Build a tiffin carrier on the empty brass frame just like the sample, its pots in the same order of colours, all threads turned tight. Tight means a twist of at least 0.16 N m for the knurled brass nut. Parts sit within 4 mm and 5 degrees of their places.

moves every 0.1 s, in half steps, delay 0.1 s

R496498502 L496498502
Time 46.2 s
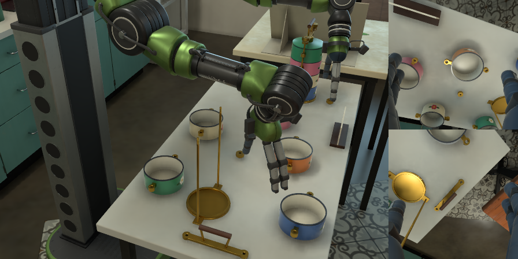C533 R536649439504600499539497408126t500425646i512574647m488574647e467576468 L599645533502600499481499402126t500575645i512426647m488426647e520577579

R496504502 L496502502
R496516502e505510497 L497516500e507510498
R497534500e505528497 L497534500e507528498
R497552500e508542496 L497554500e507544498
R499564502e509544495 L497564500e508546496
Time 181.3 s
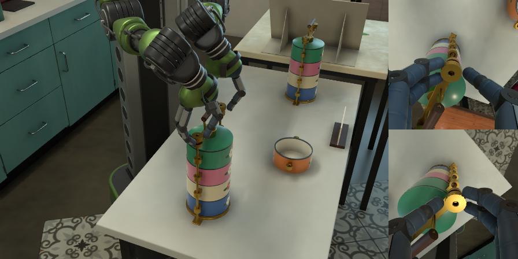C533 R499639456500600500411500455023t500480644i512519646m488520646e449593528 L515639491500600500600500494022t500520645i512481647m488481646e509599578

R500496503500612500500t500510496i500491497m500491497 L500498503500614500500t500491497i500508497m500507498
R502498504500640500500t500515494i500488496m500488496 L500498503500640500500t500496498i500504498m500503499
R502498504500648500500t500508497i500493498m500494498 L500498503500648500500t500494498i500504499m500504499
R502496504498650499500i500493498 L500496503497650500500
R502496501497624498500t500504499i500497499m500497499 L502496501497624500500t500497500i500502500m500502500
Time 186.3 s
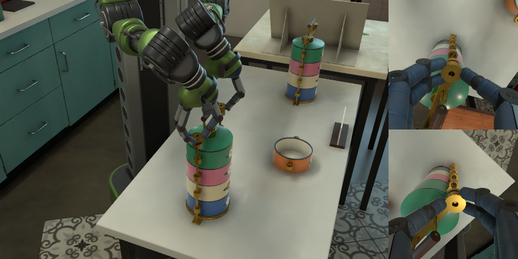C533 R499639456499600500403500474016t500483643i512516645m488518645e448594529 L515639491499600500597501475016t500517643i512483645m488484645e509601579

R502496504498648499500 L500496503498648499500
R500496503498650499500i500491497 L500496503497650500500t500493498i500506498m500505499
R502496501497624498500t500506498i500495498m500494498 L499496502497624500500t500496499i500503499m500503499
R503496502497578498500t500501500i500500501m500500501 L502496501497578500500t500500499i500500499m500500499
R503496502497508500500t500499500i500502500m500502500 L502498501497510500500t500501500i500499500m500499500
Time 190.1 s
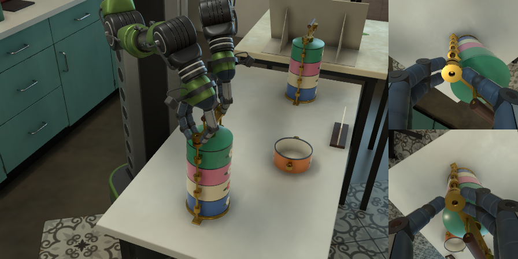C533 R499639456500600500427500568020t500481645i512518646m488518646e447606542 L515639491500600501530501405021t500519645i512482646m488481646e515610590

R500498503498356499500 L500498503498356499500
R500498503500352497500i500501500 L500498503500352497500i500499500
R500496503500360497500t500502500i500497500m500497500 L502498504500358497500t500498501i500502501m500502501
R502494504502400497500t500503499m500497499 L502496504500400497500t500498500i500502500m500502500
R502494504501454498500t500509497i500493498m500492498 L503496502500454497500t500491497i500508498m500507498
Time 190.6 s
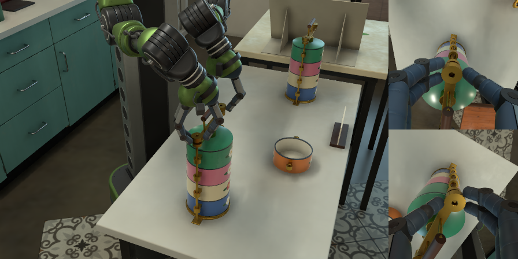C533 R499639456499600499403499476024t500479645i512521646m488521646e448596531 L515639492499600500596501472023t500521645i512481646m488480646e510602581

R502496504501530498500t500512496i500491497m500490497 L502498504501530498500t500485494i500513496m500512496
R500496503500590500500t500510497 L500498503500590500500t500492497i500508497m500507498
R500496503500630500500 L500496503500630500500t500498500i500504499m500503500
R500496503500644500500i500493498m500492498 L500496503500644500500t500499500i500503499m500501500
R500496503500650500500t500508497i500494498m500493498 L500496503498650499500t500498499m500502499
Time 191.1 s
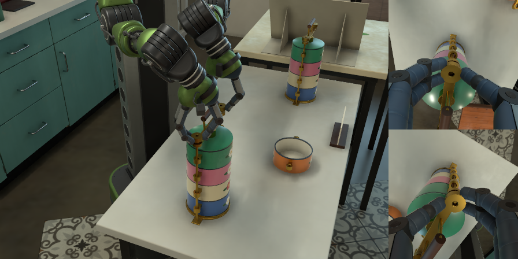C533 R499639456499600500400499494018t500482644i512517646m488518646e447599533 L515639492499600501589501455017t500517644i512483646m488483646e510604583

R502496501498642499500t500506499i500496499m500495499 L500498503497642500500t500497499i500502499m500502499
R503496502496602499500t500502499i500498499m500498499 L502498501497602500500t500499500i500501500m500501500
R503496502496548499500t500499500i500501500m500501500 L502498501497548500500t500501500i500499500m500499500
R503498505497472500500t500498500i500502500m500502500 L500498503497472500500t500501500i500497500m500497500
R502498504500412500500t500498500i500502500m500502500 L502498504499412502500t500502500i500496500m500496500
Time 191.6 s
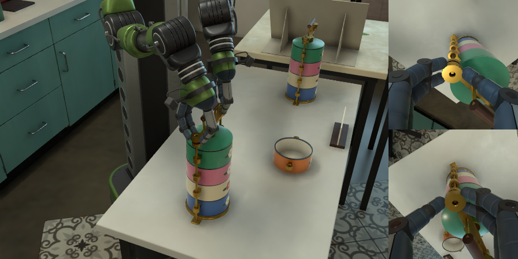C533 R499639456500600501430500571020t500481644i512518646m488519646e447606542 L515639491501600501525501403019t500519645i512483646m488483646e515610590

R502498504500372500500 L502498504499372502500m500497500
R502498501500356500500 L503498502500356500500
R502498501500350497500 L500498503500350497500
R500496503500358497500t500501501i500501500m500497500 L502496501500358497500t500498501i500502501m500503501
R502494504501398496500t500502500i500497500 L502496504500398497500t500497499i500503499m500502499
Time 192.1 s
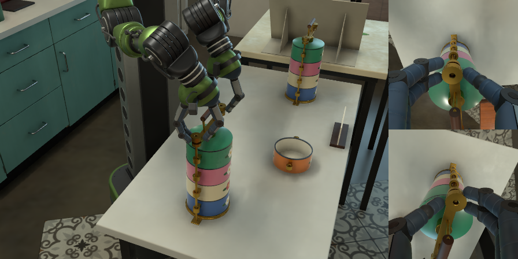C533 R499639456498600500400498497024t500480644i512521646m488521646e447599534 L515639492498600500588501452025t500521645i512480646m488479646e511605583

R502494504501454498500t500509497i500492498m500492498 L502496504500454497500t500498500i500502500m500502500
R502496504501530498500t500515494i500487496m500488496 L501498506501530498500t500495499i500504499m500504499
R500496503502590501500t500511495i500490496m500489496 L500498503501590498500t500492497i500506498m500507498
R500496503500630500500t500506499i500494499m500493498 L500498503500630500500t500490497i500508498m500509498
R500496503500644500500t500502500i500497500m500496499 L500498503500644500500t500492497i500506498m500506498
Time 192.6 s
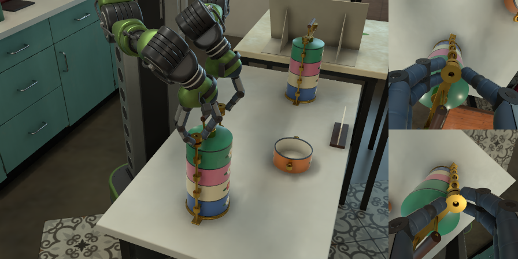C533 R499639456500600500403500475016t500484643i512517645m488518646e447596531 L515639492500600500596500473019t500518645i512482646m488481646e510602580

R502496504498650499500t500503500 L500496503499650502500t500493498
R502496504498642499500t500503499i500497499 L500496503497642500500t500495499i500504499m500504499
R503498502498602499500t500502499i500499499m500499499 L502496501496602499500t500498500i500501500m500501500
R503498502497548500500t500500499i500501500m500501500 L502496501496548499500t500501500i500499500m500499500
R502498504497472500500t500498500i500502500m500502500 L500498503499472502500t500502500i500498500m500498500
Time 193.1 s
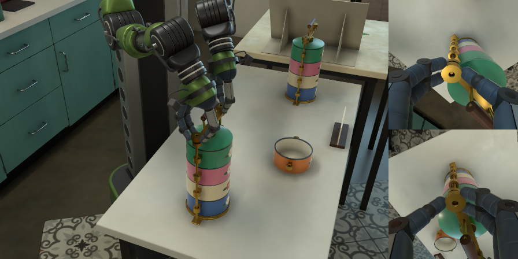C533 R499639456500600501426499567018t500483644i512518646m488518646e447605542 L515639492500600501531501405019t500518645i512483646m488482646e515610590

R501498506499412502500t500497500i500503500m500503500 L500498503499412502500i500497500m500497500
R501498506500372500500t500498500 L500498503500372500500t500501499
R500498503500356500500 L500498503498356499500
R500498503500350497500 L500498503498350499500
R500496503501358496500t500501501i500497500m500497500 L503498502500356497500t500498501i500502500m500504500
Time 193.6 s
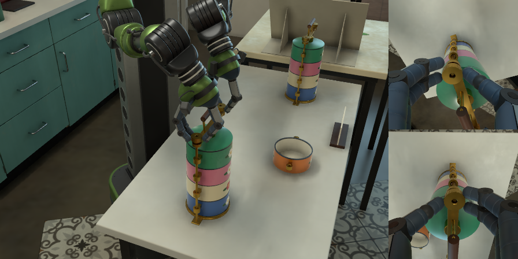C533 R499639457498600500402498519024t500480644i512521646m488521646e447602536 L515639492499600501575501434025t500521645i512480646m488479646e512607586

R502494504502398497500t500502500m500497499 L503496502500398497500t500498500i500503499m500503499
R502494504501454498500t500509497i500492498m500491498 L503496502501454498500t500491497i500508498m500508498
R502496504500530500500t500516493i500487495m500486495 L502496504501530498500t500485494i500513496m500513496
R502496504500590500500t500510496i500491497m500491497 L502496504500590500500t500488495i500511496m500511496
R502496504500630500500t500509498 L500496503500630500500t500494498i500507498m500506498
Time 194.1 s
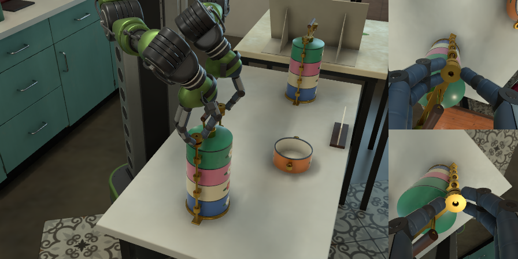C533 R499639456500600500408500461018t500483644i512518646m488518646e448594529 L515639492500600500599500488017t500516643i512483646m488482646e509600578

R500496503500644500500t500508498 L500496503500646500500t500497499i500505499m500504499
R500496503498650499500i500493498 L500496503498650499500t500496499
R502496501498642499500t500506498i500495499m500494499 L500496503497642500500t500496499i500504499m500503499
R503496502497602498500t500502499i500498499m500498499 L502496501494602501500t500498499i500501499m500501499
R503496502496548499500t500499500i500501500m500501500 L502496501496548502500t500500499i500499500m500499500
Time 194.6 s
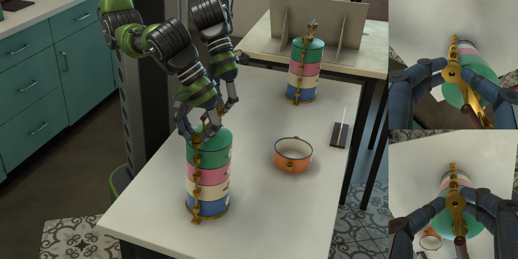C533 R499639456499600501416499555018t500483644i512517646m488518646e447605540 L515639492500600502545502411017t500518644i512484646m488483646e514609589

R502498504497472500500t500498500i500502500m500502500 L502498504497472500500t500501500i500497500m500497500
R502498504499412502500 L502498504500412500500t500501500
R502498504500372500500t500499500 L502498504500372500500
R500498503500356500500 L502498504500356500500
R500498503500350497500i500499499 L500498503498352499500
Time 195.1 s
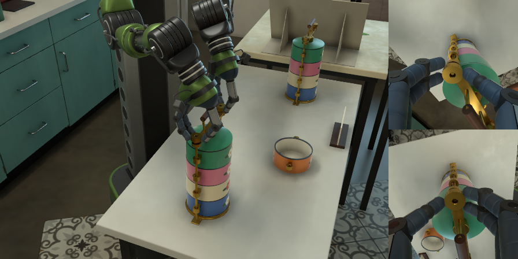C533 R499639456499600500408499539023t500481644i512521646m488520646e446604539 L515639492499600501560501420023t500520644i512481646m488480646e513608588

R502496504500358497500t500501501i500501500m500497500 L503496502500358497500t500499501i500501501m500502501
R502494504502398497500t500501500i500498500 L503496502501398496500t500496499i500504499m500504499
R503494505501454498500t500508497i500492498m500493498 L502496504500454497500t500489496i500510497m500509497
R502496504501530498500t500514494i500487496m500488496 L500498503501530498500t500485494i500513495m500513495
R502498501500590500500t500512495m500490496 L500498503500590500500t500489496i500510497m500511497
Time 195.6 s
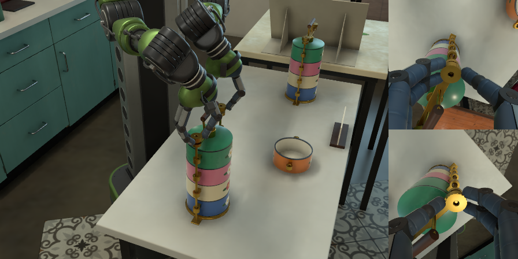C533 R499639456500600500410500456020t500482644i512520646m488519646e448593528 L515639492500600500600500493019t500518644i512483646m488481646e509600578

R502496501500630500500t500505499i500493498m500493498 L500496503500630500500t500494498i500506498m500507498
R502496501500644500500 L500496503499644502500t500495499i500505499m500506499
R500496503498650499500t500506498 L499496502498648499500
R500496503498642499500 L499496502497642500500t500493498
R503496502497602498500t500506498m500495498 L502496501497602500500t500491497i500505498m500506498
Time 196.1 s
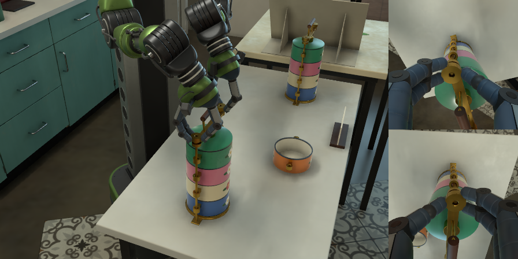C533 R499639456499600501407499537017t500484644i512518646m488517646e446603538 L515639492500600502562501422018t500518644i512484646m488482646e513608587

Ri500495499 L502496501496556502500t500492497
R502496504497520500500t500505499 Lt500493498m500505498
Lt500496499i500503499m500504499
Rm500496499 Lt500497499i500502499m500503499
Rt500504498i500496498m500497499
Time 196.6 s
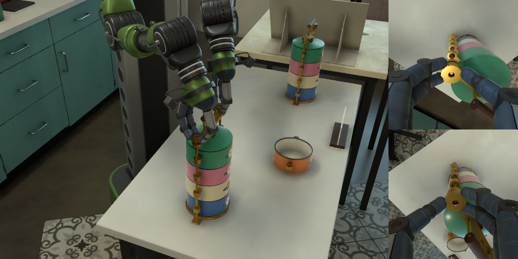C533 R499639456501600500432500574017t500483644i512518646m488517646e447606543 L515639491500600500522500402018t500518644i512484646m488482646e515610591

Rt500502499i500498499m500498499 L499498504500500500500t500498500i500501500m500502500
R501498506t500500499i500499500m500499500 Lt500499500m500501500
R499498504502472501500t500499500i500501500m500501500 L499500504500474500500t500501500i500499500m500499500
R498500506502428501500t500497500i500503500m500503500 L499500504500428500500t500503500i500498500m500497500
R499500504502386501500 L499500504500386500500i500497500
R499500504500362500500 L500498503500362500500i500498500
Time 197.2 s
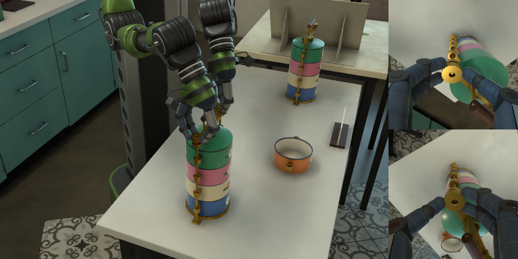C533 R499639456500600500423499563021t500481644i512519646m488518646e447605542 L515639492500600500535500406022t500520645i512482646m488480647e515610590

R500496503500352497500 L500498503501354498500i500498500
R500496503500350497500 L502498501500350497500i500498500
R502496504501376496500t500498501 L503496502501376496500i500501500m500502499
R502496504501424498500t500503499i500496499m500496499 L503496502500422497500t500494498i500506498m500506498
R502496504501492498500t500511496i500490497m500491497 L503496505501492498500t500499500i500501500m500502500
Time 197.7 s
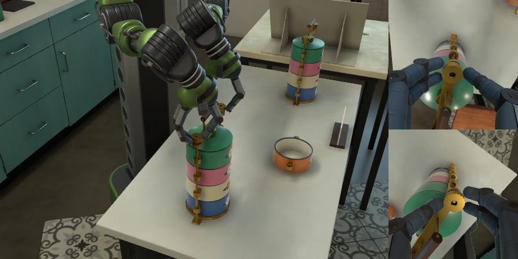C533 R499639456499600499405499468024t500479644i512521646m488520646e448595530 L515639492499600500598501480026t500522645i512479646m488479647e510601580

R500496503502562501500t500519492i500484495m500485495 L501498506500562500500t500493498i500505498m500506498
R500496503500614500500t500498502i500501501m500501501 L499498504500614500500t500490497i500508498m500508498
R500496503500640500500t500504499i500497499m500496499 L500498503500640500500t500492497i500507498m500507498
R500496503498648499500t500512496i500492497m500491497 L500496503498648499500t500492497
R500498503498650499500t500514494i500491497m500489496 L500496503497650500500t500490497i500506499m500507498
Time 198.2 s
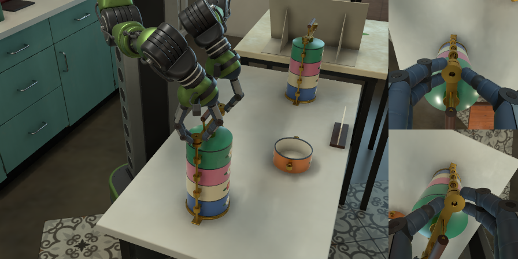C533 R499639456499600501400499505020t500481644i512518646m488518646e446600535 L515639492499600501584501445017t500518644i512484645m488483645e511605584

R502496501498624499500t500506498i500497499m500496499 L502496501497624500500t500495499i500503499m500504499
R502496501496578499500t500498501i500501501m500502501 L502496501497578500500t500501500i500500499m500499500
R502496501497508500500t500496501i500503501m500503501 L502498501497510500500t500501500i500498500m500498500
R502498504497438500500m500503500 L502498504497440500500t500502500i500497500m500497500
R501498506500388500500 L502498504499390502500
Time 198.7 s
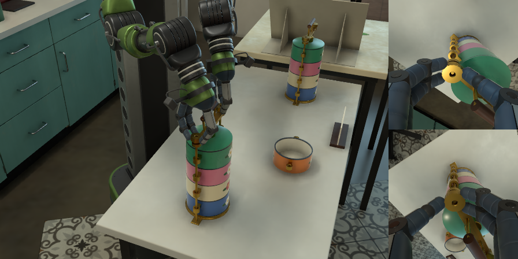C533 R499639456500600500430500571020t500481644i512518646m488518646e447606542 L514639491500600501526501403020t500519644i512484645m488482646e515610590

R502498504500362500500 L502498504500362500500
R500496503500352497500 L500498503501352498500t500499499
R502496501500350497500 L500496503500350497500
R502496504501376496500t500499501i500500501m500501501 L502496501500376497500t500502501i500498501m500499501
R502494504502422497500t500504499i500496499m500497500 L503496502500424497500t500494499i500504499m500505499
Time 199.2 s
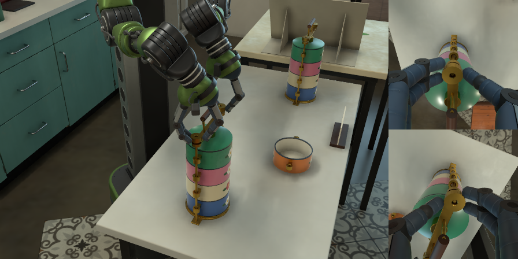C533 R499639456499600499401499487024t500479644i512520646m488520646e447598533 L515639492499600500592501462023t500520644i512481645m488480646e510603582

R501496506501492498500t500511496i500491497m500491498 L502496504500492497500t500486496i500510497m500511497
R500496503502562501500t500500501i500499499m500500501 L499496504500562500500t500480492i500515495m500516495
R502498504500614500500t500503499i500495499m500496499 L499498504500612500500t500485494i500513496m500513496
R502496504500640500500t500508498i500492498m500493498 L500496503500640500500t500486495
R502496504498648499500t500510496m500492497 L500496503498650499500t500488496i500510497m500509497
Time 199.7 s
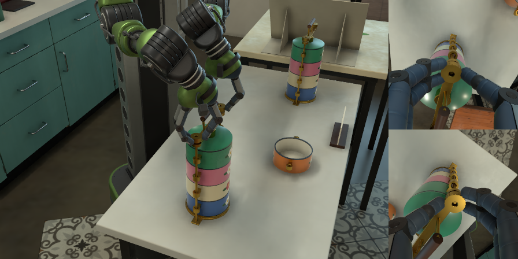C533 R499639456499600500401499485021t500481645i512518646m488519646e447597532 L515639492499600500593501464017t500517644i512483645m488483646e510603582

R500496503498650499500t500510496i500493498m500492497 L500496503497652500500t500490497i500508498m500508498
R502496501498624499500t500505498i500497499m500496498 L502496501497626500500t500495498i500504499m500504499
R503496502496578499500t500499500i500501500m500501500 L502496501497578500500t500499500i500500499m500501500
R503496502497508500500t500498500i500502500m500502500 L502498501497510500500t500501500i500499500m500499500
R502498504497438500500t500497500i500503500m500502500 L500498503497440500500t500502500i500498500m500497500
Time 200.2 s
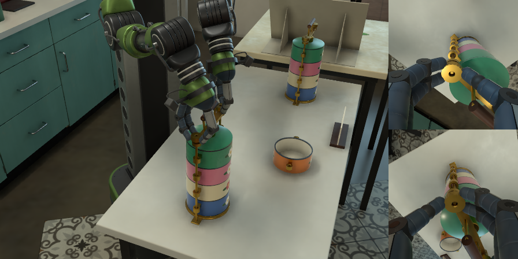C533 R498639456500600501429499571019t500481644i512517646m488519646e447606542 L515639492500600501526501403019t500519644i512483646m488483646e515610590

R501498506500388500500 L500498503500388500500i500498500
R500498503500362500500 L500498503498362499500
R502496501501352498500t500501500 L502498501498352499500
R502498501500350497500t500501500 L502498501500350497500
R502496504501376496500t500502502i500498501m500497501 L503496502500376497500m500501500
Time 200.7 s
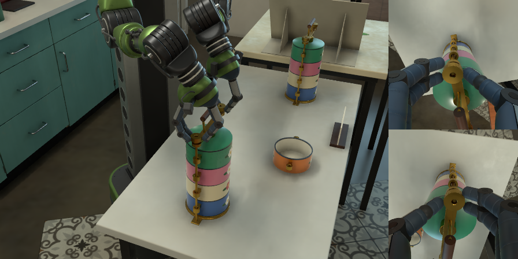C533 R499639456498600500400498509024t500479644i512520646m488520646e447601535 L515639492499600501582501443024t500521645i512480646m488480646e511606585

R502496504502422497500t500499502i500501501m500500501 L502496504500424497500t500494498i500505499m500506498
R502494504501492498500t500503499i500497499m500496499 L502496504500492497500t500487496i500510498m500511497
R500496503500562500500t500510496i500491497m500491497 L500496503500562500500t500483494i500513496m500514495
R500496503499614502500t500512495i500490497m500490496 L500498503502612501500t500489496i500510497m500510497
R502496504500640500500t500506498i500495499m500493498 L500496503500640500500t500491497i500508497
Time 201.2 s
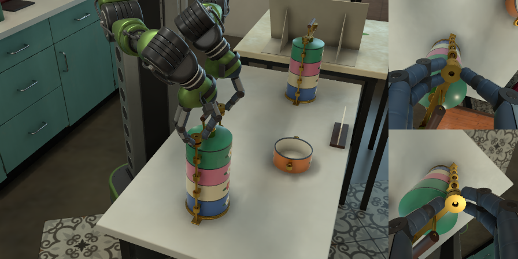C533 R499639456500600500405500467019t500482644i512518646m488518646e448595530 L515639491500600500598500481016t500517643i512483646m488483645e509601579

R502496504500648500500t500506498i500495499 L500496503498648499500t500492498i500507498m500507498
R500496503498650499500 L500496503497652500500t500493498i500506498
R502496501497624498500t500503499i500497499m500497499 L500496503497624500500t500496499i500503499m500503499
R503496502496578499500t500501500i500500499m500500499 L502496501496578502500t500499500i500499500m500499500
R503496502497508500500t500499500i500502500m500502500 L502498501497510500500t500501500i500498500m500498500
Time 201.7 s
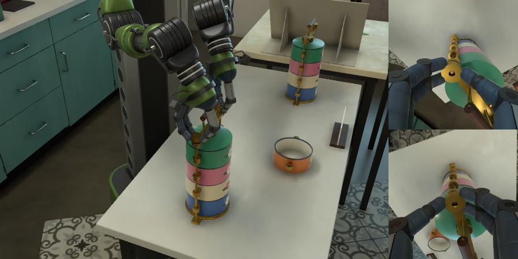C533 R498639456500600501422499563017t500482644i512517646m488517646e447605541 L514639491500600502536501407017t500517644i512484646m488484646e514609590

R503498505499438502500t500498500i500502500m500502500 L502498504499440502500t500502499i500497500m500498500
R501498506500388500500 L501498506500388500500
R502498504500362500500i500501500 L502498504500362500500i500499500m500499500
R500496503500354497500 L500498503498352499500
R502496504500350497500 L502496501500350497500t500498500
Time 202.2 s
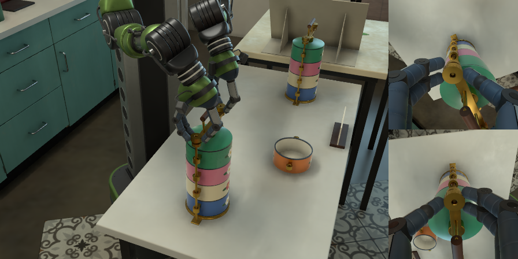C533 R499639456498600500405498530023t500480644i512519646m488520646e446603538 L515639492499600501568502427023t500521644i512480646m488481646e512608587

R502496504501376496500i500499500m500499500 L503496502500376497500t500501501i500501500m500501500
R502496504502422497500t500507498i500493498m500493498 L503496502500424497500t500493498i500508498m500508498
R500496503501492498500t500514495i500488496m500488496 L502498504500492497500t500484494i500514495m500515495
R500496503500562500500t500516494i500487496m500486496 L500496503500562500500t500482493i500515495m500516494
R502496501499614502500m500487496 L500496503500612500500t500485494m500515495
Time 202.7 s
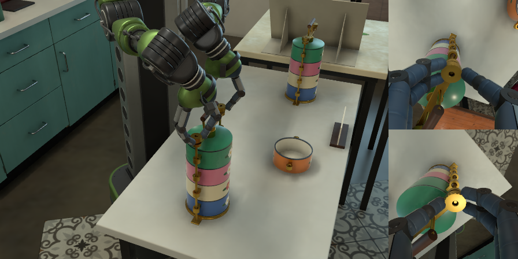C533 R499639456500600500409500457018t500483643i512518645m488518646e448593528 L515639492500600500600500491018t500518643i512483645m488482646e509600578

R502496501500640500500t500511497i500492498m500489497 L500496503500640500500t500486495i500512496m500513495
R502496501500648500500t500507498i500495499m500493498 L500496503498648499500t500490497i500508498m500511497
R500496503498650499500m500492498 L499496502498650499500
R502496501497624498500i500494498 L500496500497624500500m500510497
R503496502496578499500m500493497 L502496501497578500500t500490497i500507498m500509497
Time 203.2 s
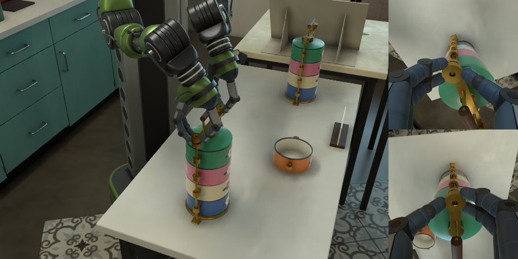C533 R498639456499600502412499547017t500483644i512517646m488518646e446604539 L514639492500600502553501415018t500519644i512484646m488483646e513609588

Rt500506498i500495499m500494498 L502496501496536502500t500491497i500506498m500508497
Rt500505499i500496499 Lt500492498i500505498m500507498
Lt500493498m500506498
Rm500495498 L500498503t500494498i500504498
Rt500503499i500497499m500496499 Lt500496499i500503499m500505499
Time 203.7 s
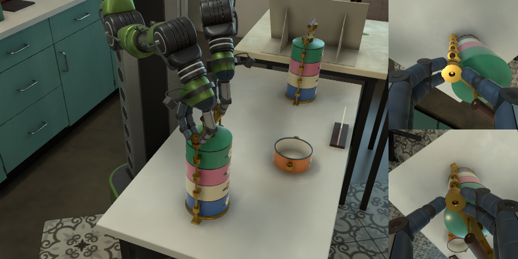C533 R499639456500600500433500574018t500483644i512518646m488518646e447606543 L514639491500600500521500402018t500519644i512484646m488483646e515610591

R500498503t500501500i500499500m500499500 Lt500499500i500501500m500502500
R499498504500492500500t500499500i500501500m500501500 L499500504500490500500t500501500i500499500m500499500
R501500506500452500500t500498500i500502500m500502500 L499500504500450500500t500502500i500498500m500498500
R501500506502404501500t500497500i500503500m500502500 L501500506502406501500t500502500i500498500m500498500
R501500506502370501500m500502500 L500500503500372500500
R500498503501356498500 L502498501501356498500
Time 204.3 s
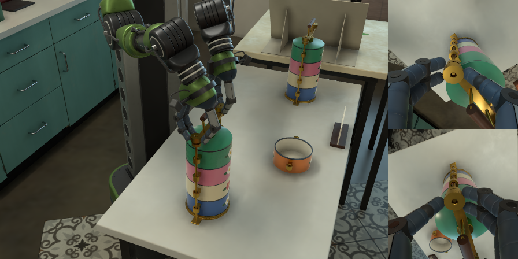C533 R499639457499600500413499549024t500480645i512521647m488520647e446605541 L515639492499600501551501414023t500521645i512481646m488481647e514610590

R500496503500350497500 L500498503500350497500
R500496503501356496500t500502501i500496500m500497500 L502496504500356497500t500502501m500501500
R502494504501398496500t500503499i500497499m500497499 L502496504500398497500t500497500i500503500m500504499
R502496504501454498500t500502500i500497500m500497500 L503496502500454497500t500491497i500507498m500509497
R500496503500530500500t500504499i500496499m500497499 L502498504501530498500t500499500i500500501m500501500
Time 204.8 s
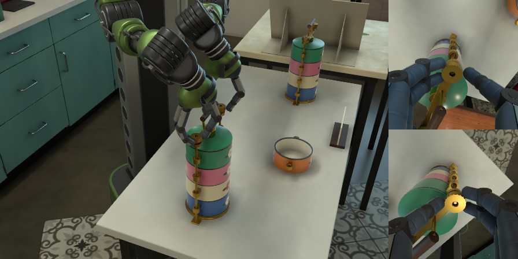C533 R499639456500600500409500458021t500481645i512519646m488519646e448594529 L515639492499600499600500491022t500521645i512482646m488482646e509600579

R500496503502590501500t500507498i500493498m500493498 L502498504501590498500t500497499i500504499m500504499
R500498503500630500500t500505498i500496498m500495498 L500498503500630500500t500495498i500506498m500505498
R500496503500644500500t500506498i500496499 L500498503500646500500t500494498i500505498
R500496503498650499500m500496499 L500496503500650500500i500504499m500506499
R502496504498642499500t500504499i500497500m500497500 L500496503497644500500t500496499i500503499m500504499
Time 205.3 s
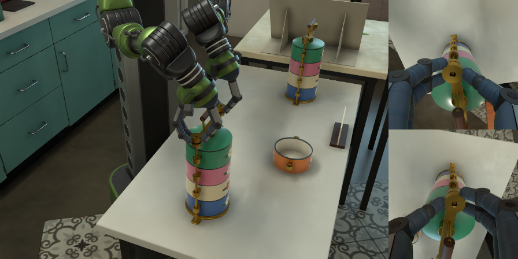C533 R498639456499600501404499527018t500482644i512517646m488517646e446601536 L514639492500600501570501429017t500519644i512484646m488484646e511606585

R503496502497602498500t500501500i500499500m500499500 L502496501494602501500t500498500i500501500m500501500
R503496502496546499500t500499500i500501500m500501500 L502496501494548501500t500501500i500499500m500499500
R502498504497472500500t500498500i500502500m500502500 L502496501497472500500t500502500i500497500m500497500
R503498505499412502500t500497499i500502499m500502499 L500498503500412500500
R502498504500372500500t500498500 L502498504500372500500
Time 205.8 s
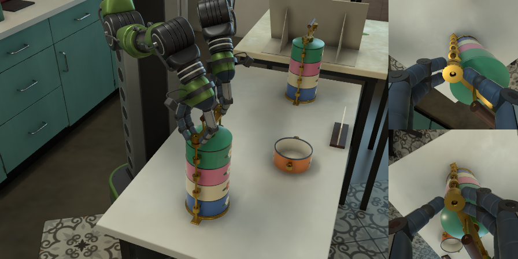C533 R498639456500600500423500564021t500480645i512519647m488519646e447606542 L514639492500600500535500406021t500521644i512483646m488482646e515610591

R500498503500356500500 L503498502500356500500
R500496503500350497500m500501500 L502498501498350499500
R502496504500358497500t500502501i500498501m500498501 L502496501500358497500t500498501i500501501m500501501
R502494504502398497500t500501500i500499500m500500501 L502496504500398497500t500499500i500501500m500502500
R502496504501454498500t500508498i500494499m500494499 L502496504500454497500t500494498i500506498m500506498
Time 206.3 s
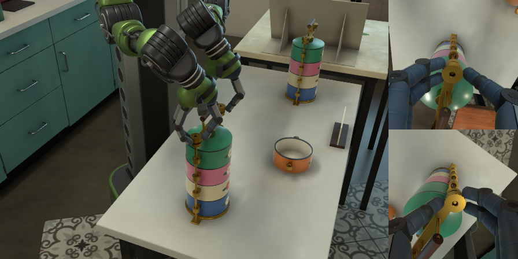C533 R499639456499600499405499468023t500480645i512520646m488520646e447597531 L514639492499600500598501480022t500521645i512481646m488481647e510602581

R500496503501530498500t500514494i500489496m500489496 L502498504501530498500t500488496i500510497m500511497
R500498503500590500500m500489496 L500498503500590500500t500490497m500510497
R500496503500628500500t500507498i500494499m500492498 L500498503500630500500m500508498
R502496504500644500500i500495499 L500498503500644500500t500493498i500507498m500506498
R502496504500650500500 L500498503498650499500t500494498i500506498m500505498
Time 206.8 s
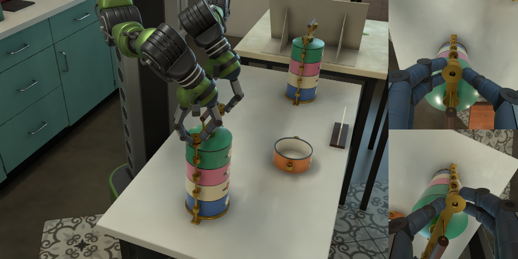C533 R498639456499600500400499505017t500483644i512516646m488519646e447599533 L514639492499600501584501445018t500519644i512483646m488484646e510604583

R503496502498644499500t500506498i500496499m500494498 L500498503497642500500t500495499i500504499m500504499
R503496502497602498500t500502499i500499499m500498499 L502496501497602500500t500498500i500501500m500501500
R503496502496546499500t500499500i500501500m500501500 L502496501497546500500t500501500i500499500m500499500
R502498504497472500500t500498500i500502500m500502500 L500498503497472500500t500502500i500498500m500498500
R502498504499412502500t500498500i500502500m500502500 L500498503499412502500t500502500i500497500m500497500
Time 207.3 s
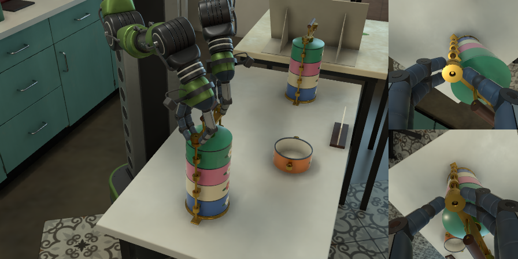C533 R498639456500600500430500571020t500481644i512518646m488520646e447606542 L514639491501600501525500403021t500521645i512482646m488483647e515610590

R502498504500372500500m500502500 L500498503499372502500i500498500
R502498504501356498500m500501500 L503498502500356500500
R503496502501350498500 L500498503500350497500i500498500m500497500
R500496503500358497500t500501501i500501500m500496500 L503498502500356497500t500497501i500502500m500502500
R502496504501398496500t500502500i500498500m500497499 L502496504500398497500t500497499i500503499m500504499
